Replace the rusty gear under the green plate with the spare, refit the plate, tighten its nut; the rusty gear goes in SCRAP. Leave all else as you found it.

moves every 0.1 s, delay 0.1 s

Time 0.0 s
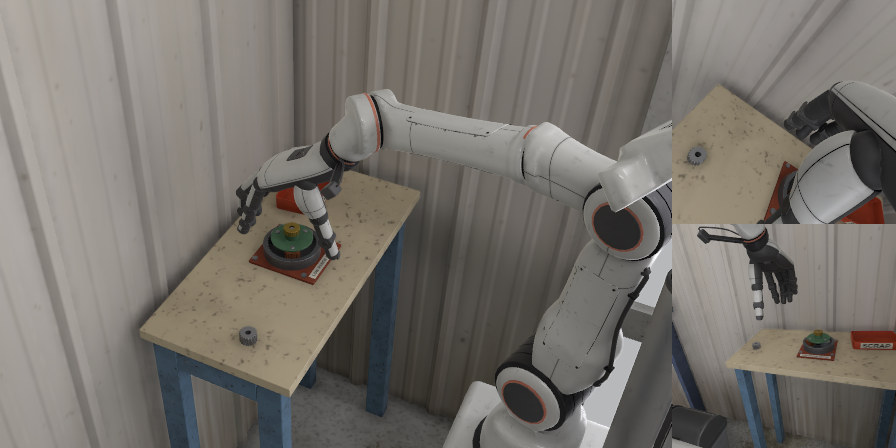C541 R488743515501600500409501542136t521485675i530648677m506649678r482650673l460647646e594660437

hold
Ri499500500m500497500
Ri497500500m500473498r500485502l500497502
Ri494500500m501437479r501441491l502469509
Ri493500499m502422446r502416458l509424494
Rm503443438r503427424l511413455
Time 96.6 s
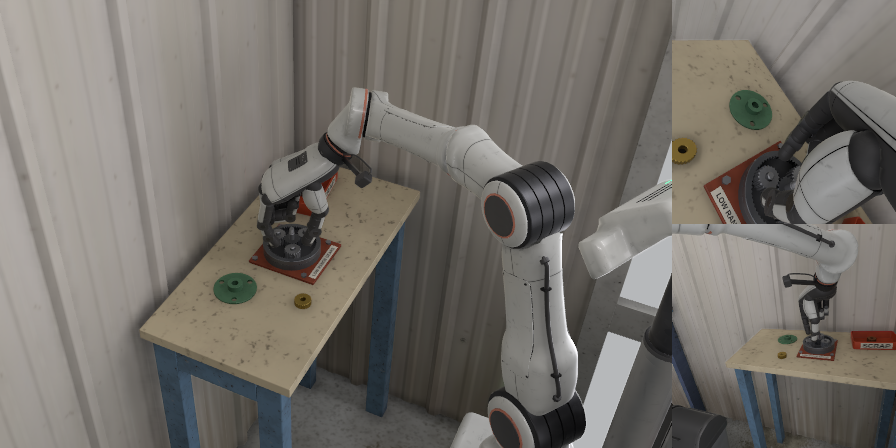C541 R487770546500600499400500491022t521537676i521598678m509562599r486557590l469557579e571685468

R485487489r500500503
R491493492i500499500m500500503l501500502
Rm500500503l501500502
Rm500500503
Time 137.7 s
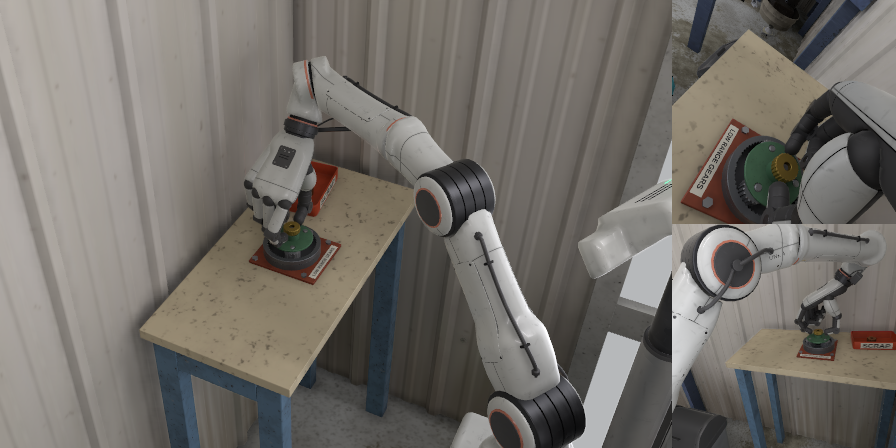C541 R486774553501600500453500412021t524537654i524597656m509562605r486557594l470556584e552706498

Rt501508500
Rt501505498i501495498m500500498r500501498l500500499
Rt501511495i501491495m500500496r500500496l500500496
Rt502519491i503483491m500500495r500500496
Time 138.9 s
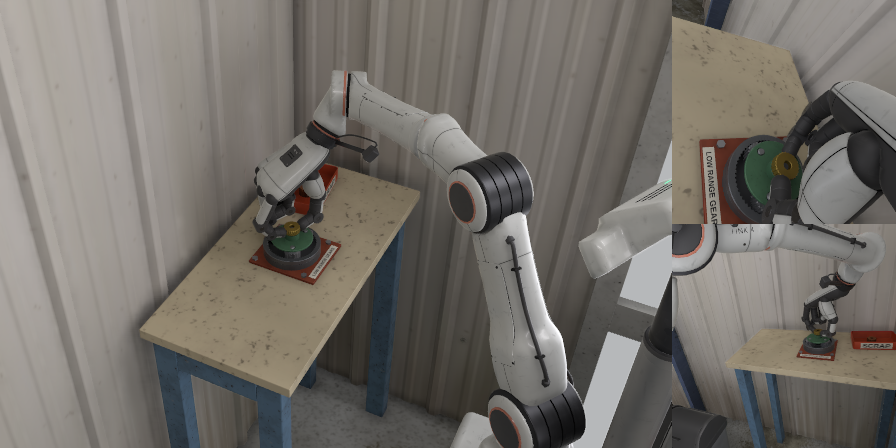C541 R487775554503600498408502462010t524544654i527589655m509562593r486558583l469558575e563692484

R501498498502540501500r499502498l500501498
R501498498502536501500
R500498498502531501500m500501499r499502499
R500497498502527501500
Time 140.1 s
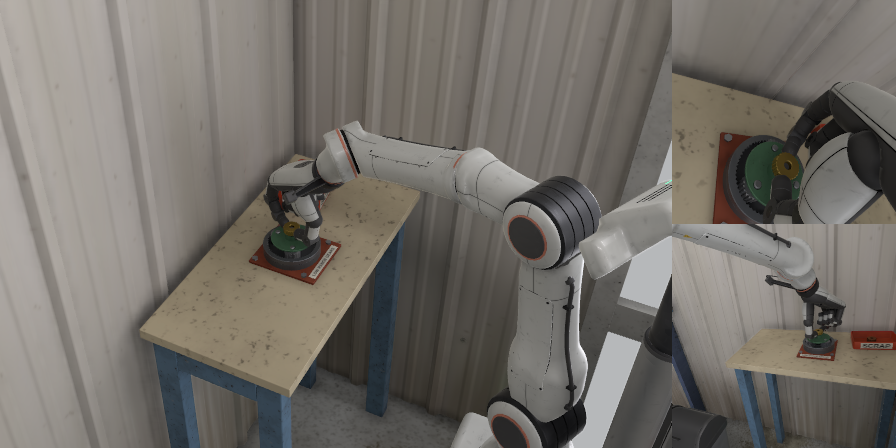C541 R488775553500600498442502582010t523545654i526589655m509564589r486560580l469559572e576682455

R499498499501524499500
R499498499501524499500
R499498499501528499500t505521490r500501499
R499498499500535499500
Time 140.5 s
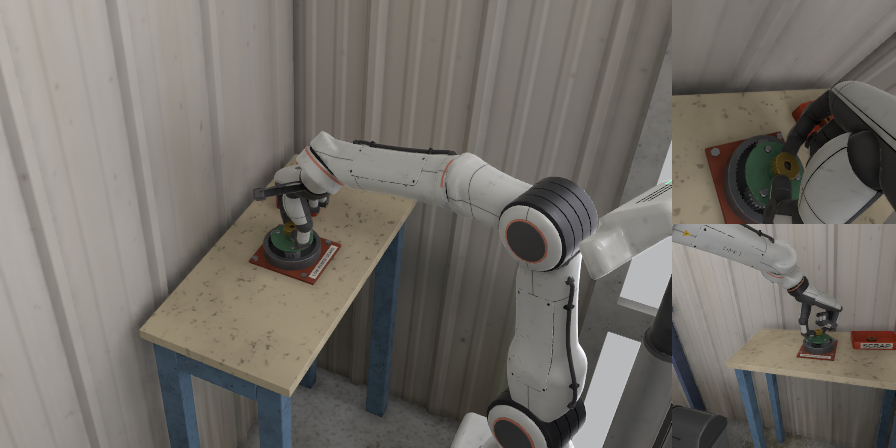C541 R488775553499600499480501598010t524545654i527589655m509564589r486560580l469559572e573682456

R499498499500540499500
R499498499500544499500
R499498499500545499500
R499498499500539499500
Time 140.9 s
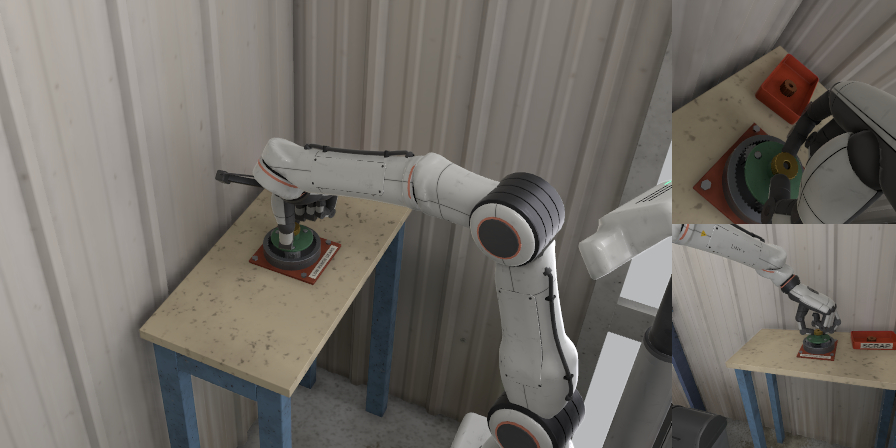C541 R488775552498600499541501591010t526545654i526589655m509564589r486561579l469559572e560686463

R499498500500530499500
R500498500500517499500
hold
hold
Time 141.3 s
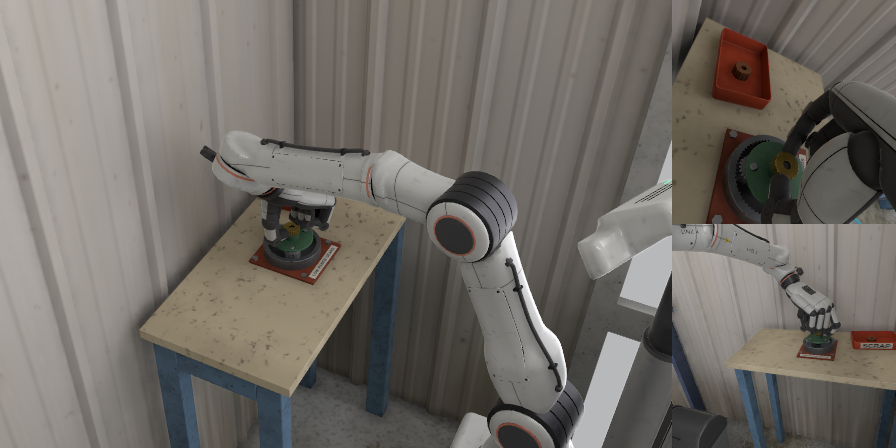C541 R488775552499600501571500570010t526545654i526589655m509564589r486561579l469559572e552690467

R500497501499499500500t502516493i501485494
Rt500506498i500495498
R500498500500498500500t500499500i501500500
R501498500500496500500t500499500i501501500
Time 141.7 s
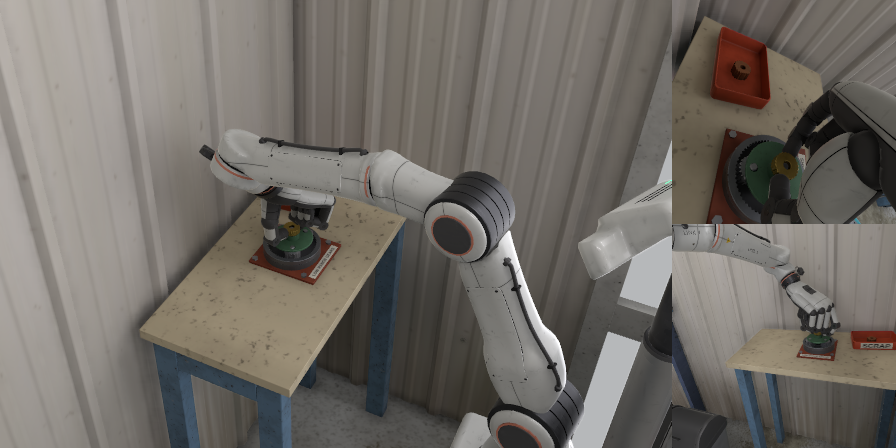C541 R488775552499600500571501571011t525544654i525590656m509564589r486561579l469559572e552690468

R501498500500487500500t500498499i501501499
R501499501500476500500t500498499i500502499
R501499501500465500500t499495500i499504500m500499503r500499502l500499502
R501499500500458500500t499494501i498505501m500499508
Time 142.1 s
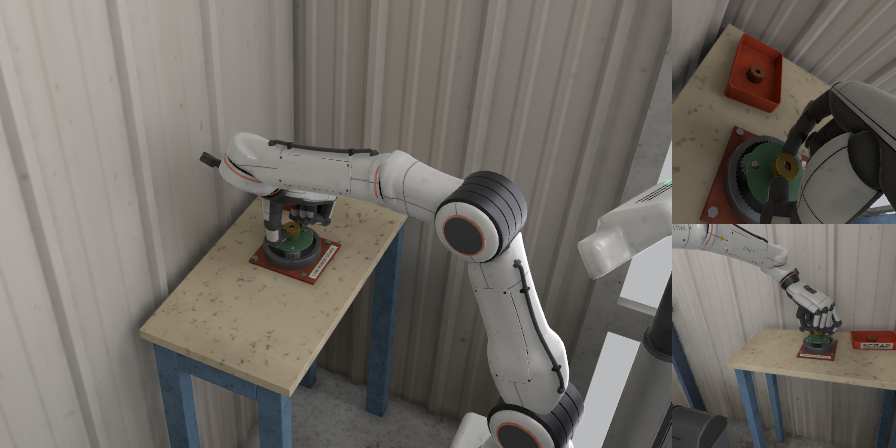C541 R488775553500600499549501587015t525541654i526593655m509564589r486561579l469559572e560686463

R502498500501456501500t499496501i498503501m500497510r500497509l501497507
R502498500501456502500m500499510r500498506l501499504
R501499500500462502500m500500508l501498508
R501499500500470501500m500501506r500498505l501499506
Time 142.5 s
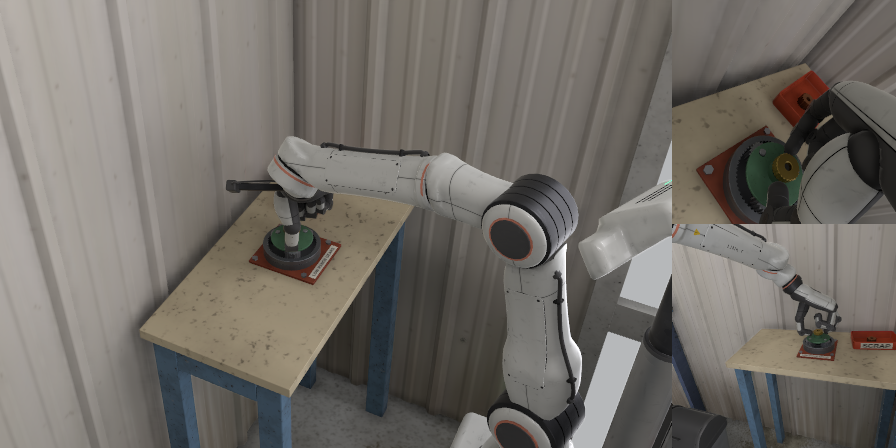C541 R488775553501600499486502599021t524536655i524596656m509561600r486558587l469557578e573682456

R501499501501475501500
R501498501501477502500
R501499500500477501500r500500503l501500501
R501499501500478501500r500501502
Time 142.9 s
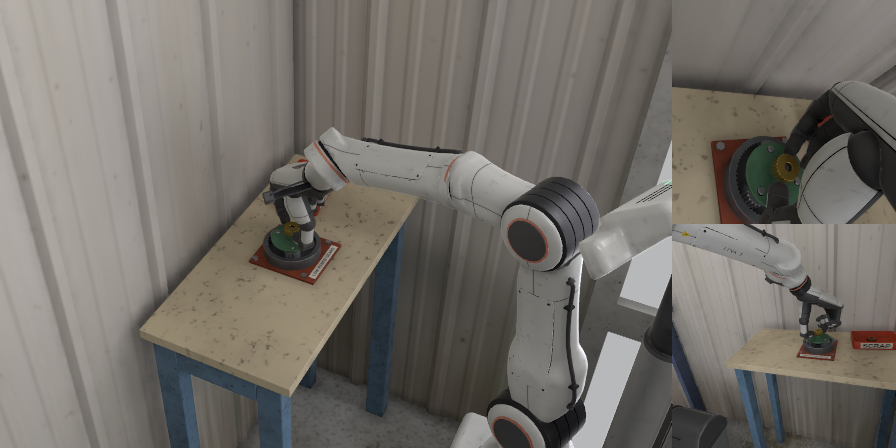C541 R488775553501600499449501586021t524536655i524596656m509562605r486556591l470556584e576682455

R500500501500478501500r500501502
R500500500499479501500
R500500500499479501500
R501500501499477501500
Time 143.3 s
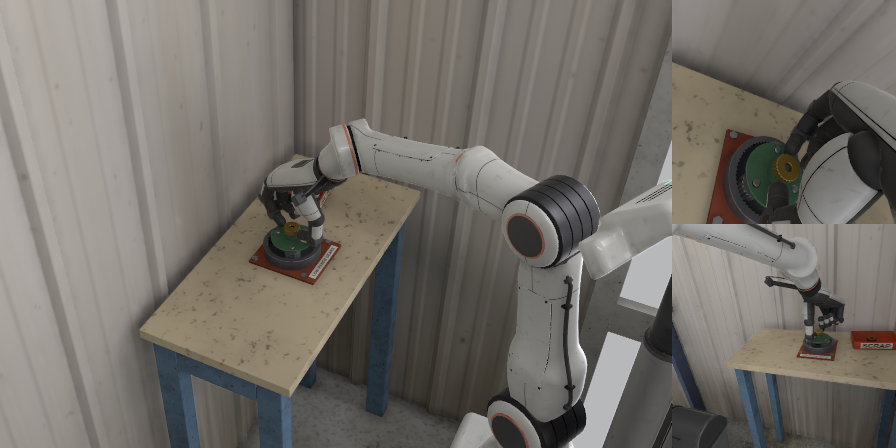C541 R488775553501600500427501568021t524536655i524596656m509562605r486557593l470556584e576682456

R500499500499476501500
R499499500500475501500
R499499500500473501500
R500500500499470500500
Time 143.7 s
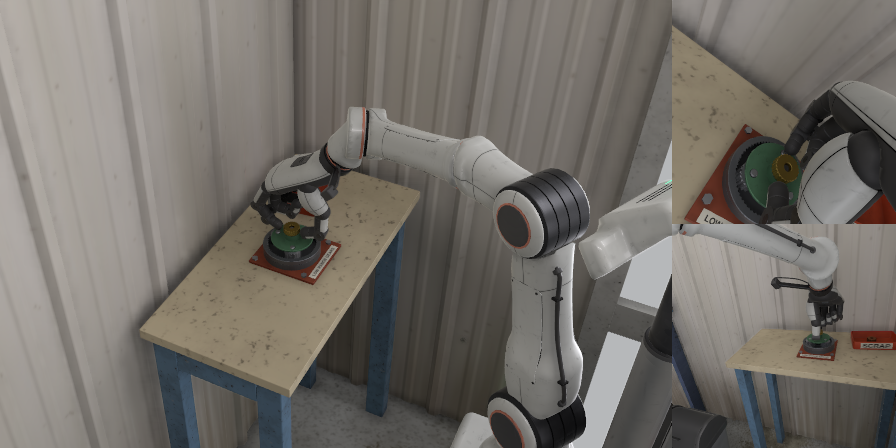C541 R487774554501600501405501532021t524536655i524596656m509562605r486557594l470556584e573683464

R500500500498466500500
R499501499498462500500
R499501499499458500500
R499500499499455500500
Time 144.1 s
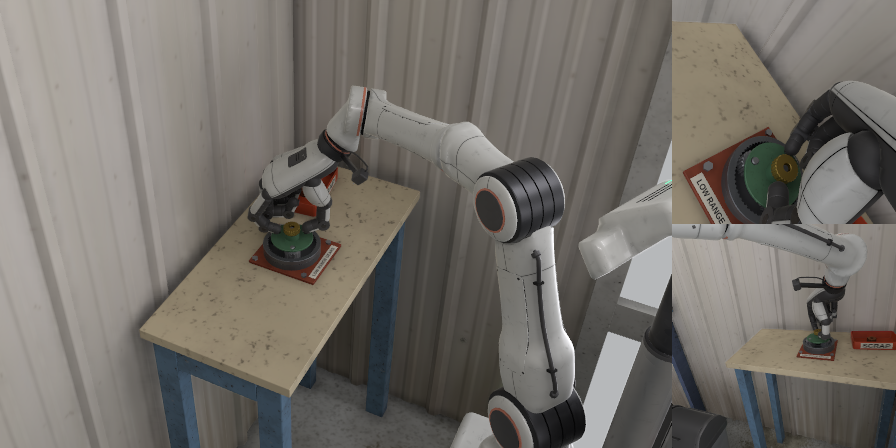C541 R487774554501600501401501487021t524536655i524596656m509562605r486557594l470556584e568687475

R500500499498455499500
R500500498498457498500
R499501498498463498500
R499500498498472499500
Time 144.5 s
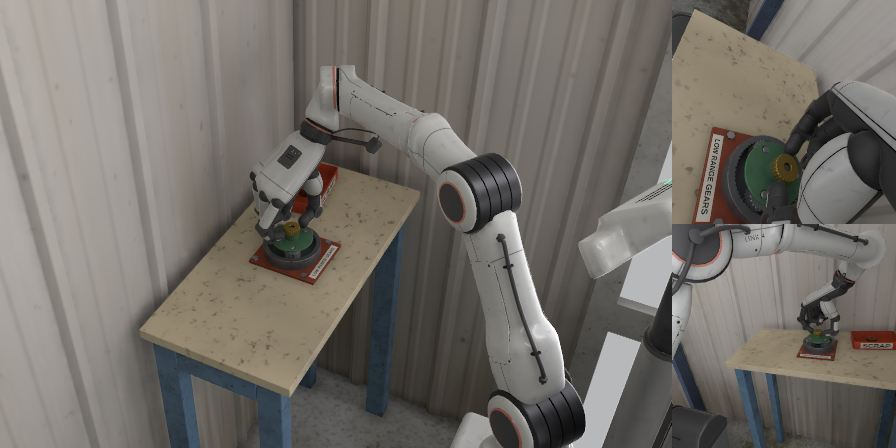C541 R486774554500600502437502423021t524537655i524596656m509562605r486557594l470556584e555701494

R500500499498485499500
hold
hold
hold
